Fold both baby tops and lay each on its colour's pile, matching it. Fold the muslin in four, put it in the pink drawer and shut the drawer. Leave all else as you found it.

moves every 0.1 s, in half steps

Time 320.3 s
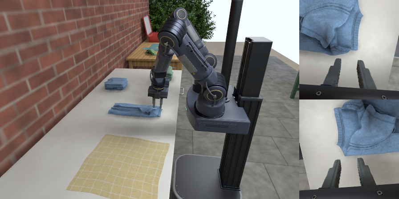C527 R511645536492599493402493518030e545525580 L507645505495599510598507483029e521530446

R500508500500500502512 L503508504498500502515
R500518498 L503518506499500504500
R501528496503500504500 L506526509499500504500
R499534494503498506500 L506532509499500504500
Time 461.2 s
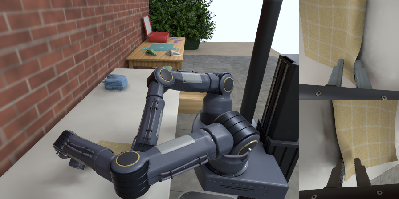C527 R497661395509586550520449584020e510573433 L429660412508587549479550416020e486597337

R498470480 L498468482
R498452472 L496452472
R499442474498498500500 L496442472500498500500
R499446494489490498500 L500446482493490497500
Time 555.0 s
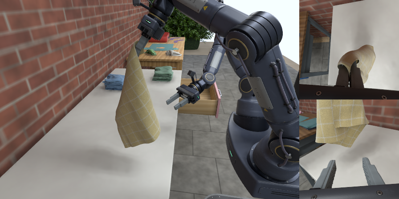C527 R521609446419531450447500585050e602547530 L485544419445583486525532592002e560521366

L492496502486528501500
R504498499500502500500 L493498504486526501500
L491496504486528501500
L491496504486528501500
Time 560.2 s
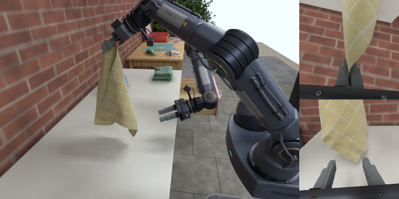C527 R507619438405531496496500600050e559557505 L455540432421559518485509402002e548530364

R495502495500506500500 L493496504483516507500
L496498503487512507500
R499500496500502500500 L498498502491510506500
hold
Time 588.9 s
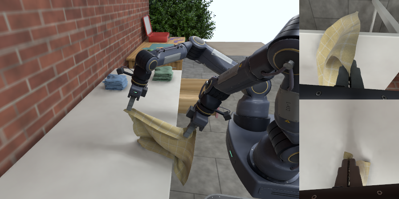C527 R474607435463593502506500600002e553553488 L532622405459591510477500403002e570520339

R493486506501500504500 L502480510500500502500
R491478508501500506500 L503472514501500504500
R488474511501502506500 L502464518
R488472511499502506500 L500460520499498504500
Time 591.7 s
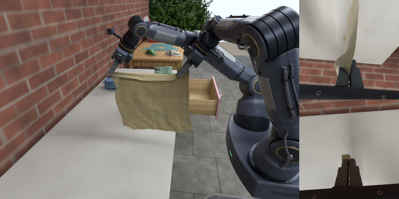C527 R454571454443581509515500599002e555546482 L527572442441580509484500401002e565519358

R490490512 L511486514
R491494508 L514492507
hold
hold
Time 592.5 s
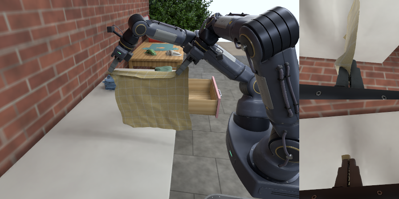C527 R454569456442581509516500599002e556546482 L527570444441580509484500401002e565519360

hold
hold
hold
hold
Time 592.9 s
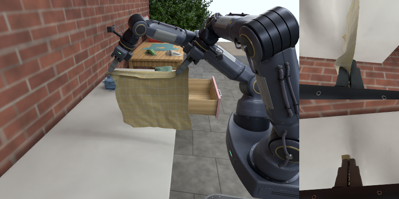C527 R454569456442581509516500599002e556546482 L527570444441580509484500401002e565519360

hold
hold
hold
hold
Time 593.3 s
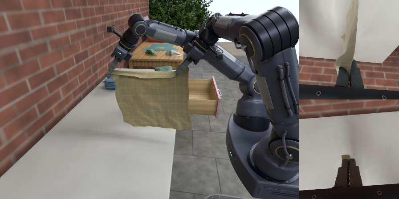C527 R454569456442581509516500599002e556546482 L527570444441580509484500401002e565519360

hold
hold
hold
hold
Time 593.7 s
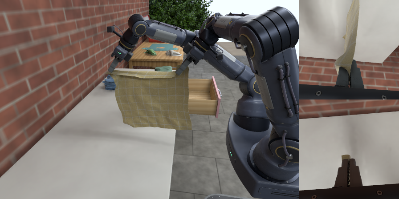C527 R454569456442581509516500599002e556546482 L527570444441580509484500401002e565519360

hold
L511500502
R494500501499500506500 L507500503
R496500501 L502500502e488506500
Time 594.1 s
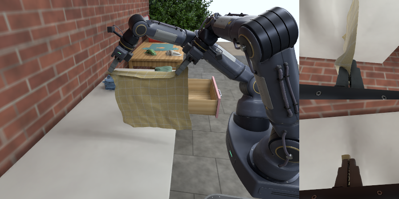C527 R454570456441580509516500599002e556546482 L526570444441580509484500401002e564519361

R500500500501502506500 L498498502499502496500
R502500500501502506500 L498498502
L498500502501502496500
R502500500 L498500502
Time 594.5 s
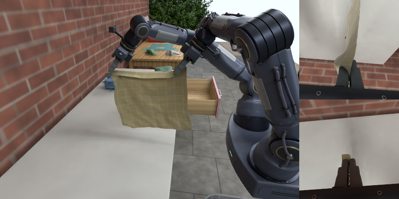C527 R454569456439579510517500599002e557545484 L525570445443582510483500401002e562520361

L498500500
L500498500
R502500500
hold
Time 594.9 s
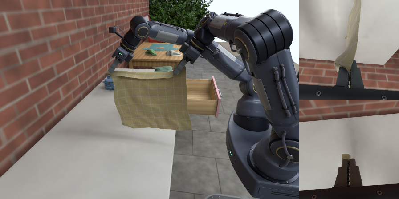C527 R454570456439579510517500599002e557545484 L524570445443582510483500401002e562520361

hold
hold
hold
hold
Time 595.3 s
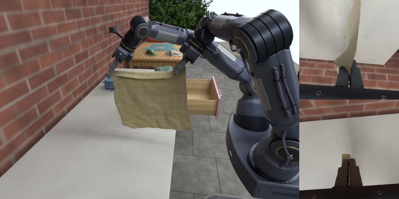C527 R454570456439579510517500599002e557545484 L524570445443582510483500401002e562520361

hold
hold
hold
R496498493 L494498491
R489498484 L485498485500500498500
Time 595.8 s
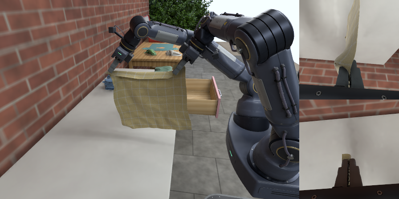C527 R454570456439579510517500599002e557545484 L524570444443582510483500401002e562520360

R482498473 L474498475
R477498468 L469498467499500496500
R478498462500500502500 L470498461497498496500
R481500457 L475500458
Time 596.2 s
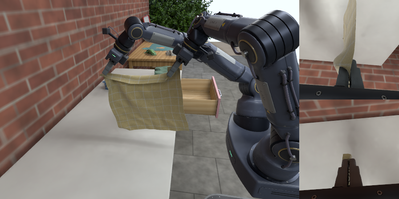C527 R448570448439579510516500599002e553548474 L517570437445583509484500401002e563520355

R487504456 L483504455500500498500
R491510457 L491510455500500498500
R498522472e487516486 L496522472
R502532489 L500534490
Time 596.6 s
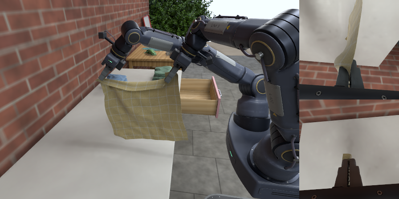C527 R447573440439578510517500599002e550551467 L514573429446584509484500401002e566520349

R503538514 L505538513
R507536527 L507536527
R509536535 L509536533
R509534535 L509536533
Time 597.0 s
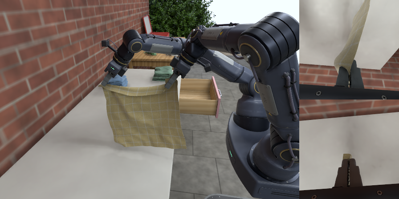C527 R447581445439578510517500599002e551552476 L515581434446584508484499401002e562521353

R508534531 L509536533
R509536533 L509536533
R509534535 L509534533
R509534535e504512538 L509534533e470518535
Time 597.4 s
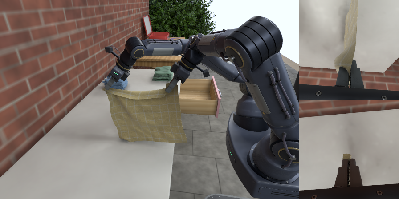C527 R449589453439578510517500599002e552552485 L516590442446584508484500401002e557523360

R509534533 L509534533
R507536533 L507534535
R507532533 L509534535
R509532535 L509534533
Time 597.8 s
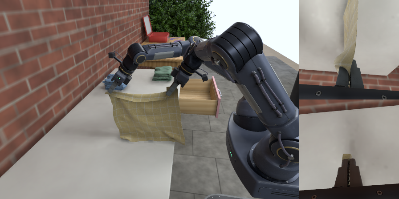C527 R450597460439578510516500599002e554554492 L518597449446584508484499401002e552527368

R509534535 L509534533
R509534533 L509532533
R507534533 L509536533
R507532535 L507534533
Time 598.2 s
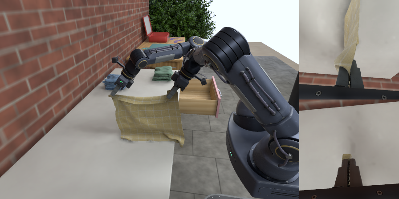C527 R451605468439578510517500599002e556556498 L519605457446584508484499401002e549530376

R509532535e506518527 L507534533
R509534533 L509532535
R509534533 L509532535
R509530533502500500500 L509532533
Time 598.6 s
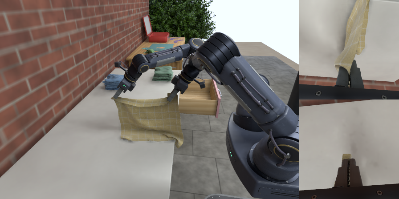C527 R452612476439578510517500599002e558558504 L520612464446584508484499401002e547535385

R506528531 L508530529
R505524525 L507526525
R506518519 L504518520
R505512513 L504512511
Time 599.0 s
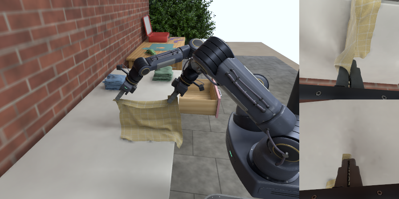C527 R453617481439578510516500599002e559560507 L521618470446584508484499401002e546539392

R503506505 L503504504
L502500500
hold
hold
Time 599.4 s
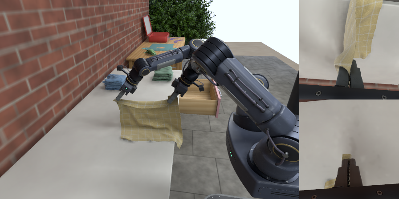C527 R453618482439578510516500599002e560560508 L521618470446584509484500401002e546539393

hold
hold
R501496496
R503496493 L501498496
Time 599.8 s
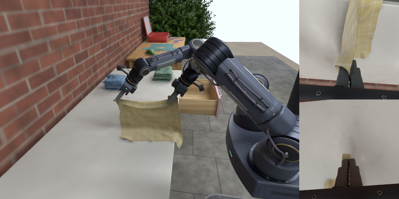C527 R453618482439578510516500599002e559560508 L521618470446584509484500401002e546539393

hold
R502498498
hold
hold
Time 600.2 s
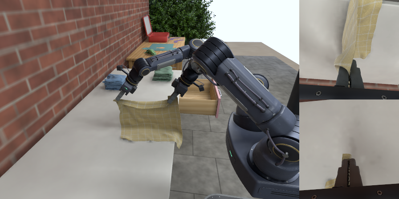C527 R453618481439579510516500599002e559560508 L521618470446584509484500401002e546539393

R501498496
R501498494 L503498493 B500498500
R500498490 L502498489 B500496500
R500498488 L500498488 B500495500
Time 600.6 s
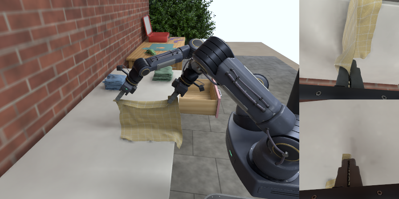C527 R453618481439578510516500599002e559560508 L521618470446584509484500401002e546539393

R499498486 L499498486 B500493500
R498498482 L498498482 B500492500
R498498480 L498498480e490500482 B500490500
R497498476e490508492 L497498476 B500489500
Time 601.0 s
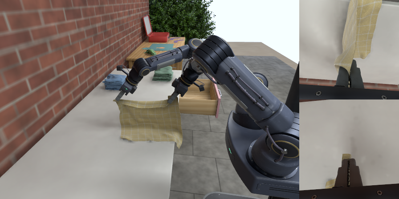C527 R453618481439579510516500599002e558560509 L521618470446584509484500401002e546538393

R497498474 L497500474 B500488500
R497498474 L497500474 B500487500
R496498472 L496498470 B500486500
R498498468 L496498468 B500485500
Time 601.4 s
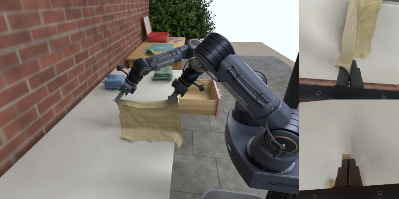C527 R453618481439579510516500599002e557561512 L521618470446584509484500401002e547536394

R497498466 L495498466 B500484500
R495498466 L495498466 B500484500
R495498466 L495498466 B500483501
R495498466 L495498466 B500483500
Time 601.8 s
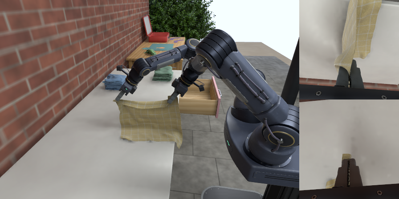C527 R453618480439579510516500599002e556561514 L521618469446584509484500401002e549534394

R495498466 L495500466 B500483500
R495498466 L495500466 B500484500
R495498466e488512480 L495500466 B500484500
R495498466 L495498466 B500484500
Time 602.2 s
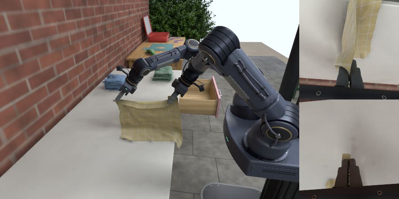C527 R453618480439579510516500599002e555562516 L521618469446584509484500401002e551532395

R496498468 L496498468 B500484500
R496498470 L496498470 B500484500
R497498474 L496498472 B500486500
R497498474 L496498472 B500487501
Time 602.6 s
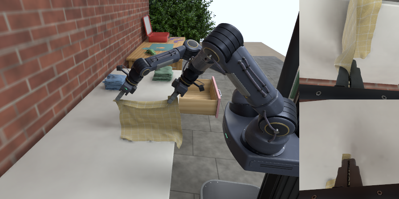C527 R453618481439579510516500599002e554563518 L521618470446584509484500401002e554530396

R497498476 L497498474 B500488500
R499498474 L497500476e498502480 B500489500
R498498480 L498498482 B500491500
R499498484 L499498484 B500492500
